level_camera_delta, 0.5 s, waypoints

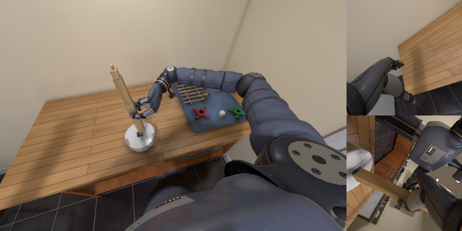R -152 344 293, -92 23 -31, 32 1 -95, 26, tips 15 26 125, 21 67 126, 4 67 126, -10 40 66, -21 39 60. L -519 272 48, 0 100 0, 42 0 -91, 96, tips 15 12 123, 21 -106 124, 4 -106 125, -13 -107 122, -28 -104 102. Base. Camera 546, 0 78 62, 100 0 0

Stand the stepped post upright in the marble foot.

R494511494493504503485t499508498i500496499m500495499r500500500l500500500 L500500500 B500500500
